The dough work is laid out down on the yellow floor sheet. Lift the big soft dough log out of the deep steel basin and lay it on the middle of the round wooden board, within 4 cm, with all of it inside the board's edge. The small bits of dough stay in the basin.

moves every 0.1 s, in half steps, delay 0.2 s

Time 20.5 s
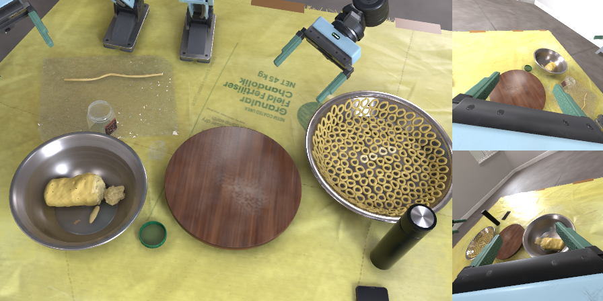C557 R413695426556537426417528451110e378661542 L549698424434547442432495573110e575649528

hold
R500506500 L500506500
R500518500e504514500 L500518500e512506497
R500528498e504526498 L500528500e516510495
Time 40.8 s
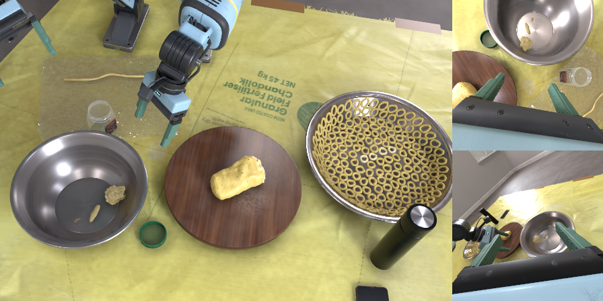C557 R413701426556537426417528451110e379666542 L473743422470592475437500577091e528677500

hold
hold
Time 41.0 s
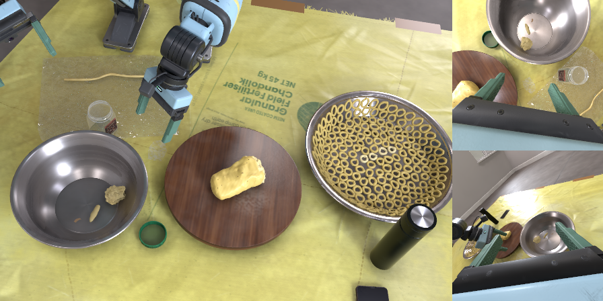C557 R413701426556537426417528451110e379666542 L474741423470592475437500577091e529677501

hold
hold
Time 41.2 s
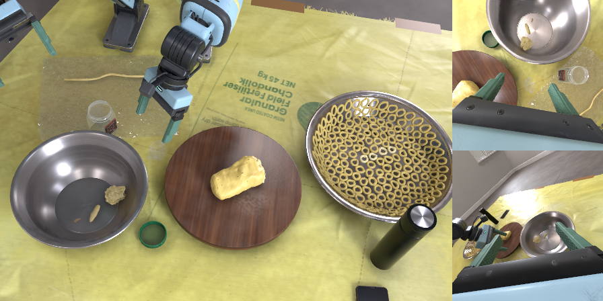C557 R413701426556537426417528451110e379666542 L474741423470592475437500577091e529677501

hold
hold
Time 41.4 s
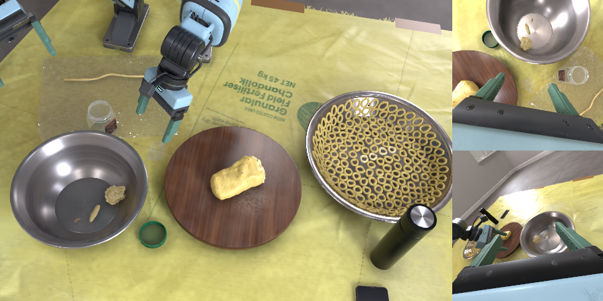C557 R413701426556537426417528451110e379666542 L473741423470592475437500577091e529677501

hold
hold
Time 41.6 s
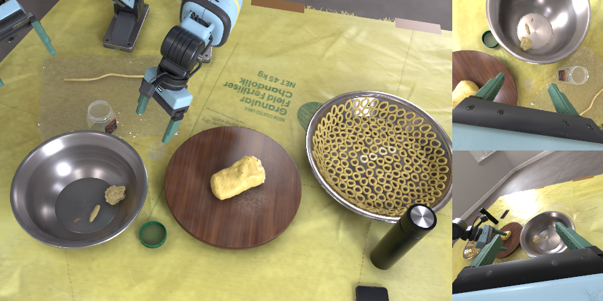C557 R413701426556537426417528451110e379666542 L473741423470592475437500577091e529677501

hold
hold
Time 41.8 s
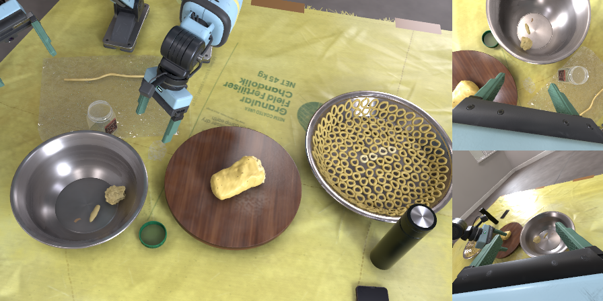C557 R413701426556537426417528451110e379666542 L473741423470592475437500578091e529677501

done
